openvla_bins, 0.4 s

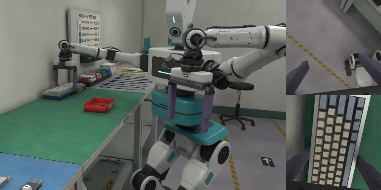R -476 -46 1571, -3 97 25, 97 10 -24, 115. L 140 85 811, -4 97 25, -63 -21 74, 128. Base. Camera 403, 3 -97 -25

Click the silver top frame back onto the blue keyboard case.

128 126 128 128 128 128 255 128 128 128 128 128 128 255 128 128 128
